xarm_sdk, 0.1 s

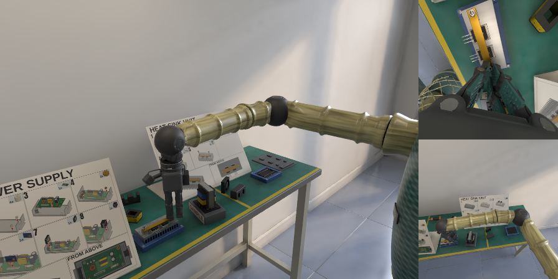R 781 102 68, 1 0 -100, 54 -84 0, 8. Base. Camera 359 738 566, 40 -85 -33, -91 -42 -2
arm.set_servo_cartesian([781.1, 101.5, 68.2, 179.8, -0.2, 32.7])
arm.set_gripper_position(60)
base.move(0.0, 0.0, 0.0)

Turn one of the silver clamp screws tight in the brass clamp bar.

arm.set_servo_cartesian([779.0, 106.1, 69.0, 179.8, -0.2, 7.3])
arm.set_gripper_position(1)
base.move(0.1, 0.0, 0.0)
